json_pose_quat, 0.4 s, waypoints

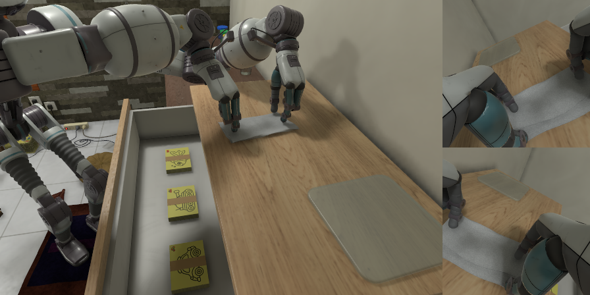R 796 229 976, 12 12 -99, 81 -58 3, 22, tips 21 28 153, 23 87 154, 9 55 92. L 890 357 976, -4 -14 -99, -80 59 -5, 22, tips 21 -28 153, 22 -87 155, 9 -54 93. Camera 1126 -307 1377, -44 65 -62, 83 56 1
{"right": {"position": [0.796, 0.229, 0.976], "rotation": [0.026, -0.886, -0.455, -0.083], "gripper": 0.022, "thumb": [0.021, 0.028, 0.153], "index": [0.023, 0.087, 0.154], "middle": [0.009, 0.055, 0.092]}, "left": {"position": [0.890, 0.357, 0.976], "rotation": [0.051, 0.448, -0.891, 0.051], "gripper": 0.022, "thumb": [0.021, -0.028, 0.153], "index": [0.022, -0.087, 0.155], "middle": [0.009, -0.054, 0.093]}}

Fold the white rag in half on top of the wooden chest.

{"right": {"position": [0.797, 0.228, 0.971], "gripper": 0.023, "thumb": [0.021, 0.028, 0.154], "index": [0.022, 0.086, 0.154]}, "left": {"position": [0.890, 0.357, 0.970], "rotation": [0.051, 0.448, -0.891, 0.052]}}
